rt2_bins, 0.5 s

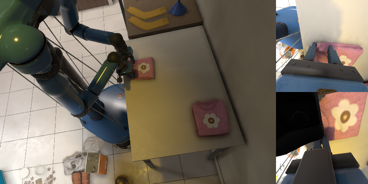R 291 29 21, 27 4 -96, 96 6 27, 9. L 271 145 17, 16 -1 -99, 99 5 16, 40. Base. Camera 512 -594 1108, -15 42 -89, 99 4 -14

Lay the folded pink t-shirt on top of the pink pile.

0 128 128 128 128 128 128 239 133 128 128 128 116 128 192 128 128 128
